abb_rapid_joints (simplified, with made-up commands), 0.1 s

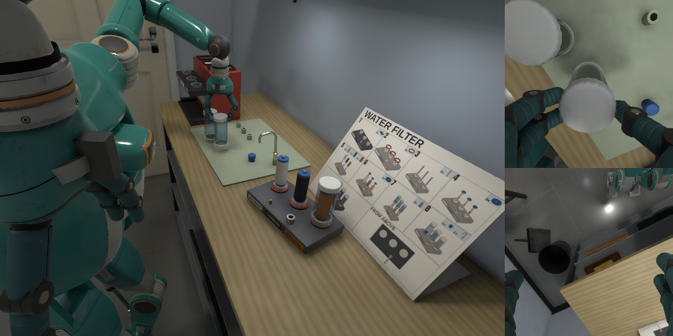R joints 102 109 -51 132 129 -104 -35, 260 -319 350, 0 0 -100, 0 100 0, 126, tips 0 -75 146, 12 74 147, -12 74 147. L joints 86 125 -91 128 -80 67 13, 269 476 143, 1 0 -100, 100 -9 1, 44, tips 0 30 145, 12 -31 146, -12 -29 147. Torso joints 466. Base. Camera 398 -478 571, -1 83 -56, 100 4 5
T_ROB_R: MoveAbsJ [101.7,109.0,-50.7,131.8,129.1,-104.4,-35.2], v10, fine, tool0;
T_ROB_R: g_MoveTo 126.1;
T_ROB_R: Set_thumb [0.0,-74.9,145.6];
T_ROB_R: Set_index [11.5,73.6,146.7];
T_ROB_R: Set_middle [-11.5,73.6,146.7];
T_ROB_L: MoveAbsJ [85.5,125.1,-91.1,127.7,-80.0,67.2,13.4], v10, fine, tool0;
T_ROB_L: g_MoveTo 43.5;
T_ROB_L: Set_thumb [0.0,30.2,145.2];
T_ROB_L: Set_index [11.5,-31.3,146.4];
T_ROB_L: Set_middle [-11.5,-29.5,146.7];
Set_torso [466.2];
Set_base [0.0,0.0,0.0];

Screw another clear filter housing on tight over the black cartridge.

T_ROB_R: MoveAbsJ [101.6,109.0,-50.8,131.8,129.1,-104.4,-35.2], v10, fine, tool0;
T_ROB_L: MoveAbsJ [85.8,124.5,-90.3,128.1,-79.8,67.9,15.8], v40, fine, tool0;
T_ROB_L: g_MoveTo 28.9;
T_ROB_L: Set_thumb [0.0,5.9,137.2];
T_ROB_L: Set_index [11.5,-11.3,141.4];
T_ROB_L: Set_middle [-11.5,-10.6,141.8];
